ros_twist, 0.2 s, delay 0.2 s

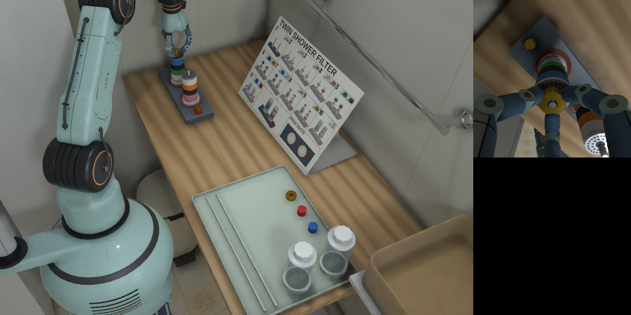R 489 -338 1007, 0 1 -100, -90 -45 -1, 24, tips 0 -19 146, 17 10 146, -17 10 146. Base. Camera -811 -107 1950, 63 -22 -75, -32 -95 1

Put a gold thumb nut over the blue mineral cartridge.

twist: {linear: {x: -0.001, y: -0.006, z: 0.000}, angular: {x: 0.00, y: 0.00, z: -1.82}}
gripper: {position: 0.009}
thumb: {thumb_x: 0.000, thumb_y: 0.000, thumb_z: 0.000}
index: {index_x: 0.000, index_y: 0.000, index_z: 0.000}
middle: {middle_x: 0.000, middle_y: 0.000, middle_z: 0.000}
cmd_vel: {linear: {x: 0.000, y: 0.000}, angular: {z: 0.00}}
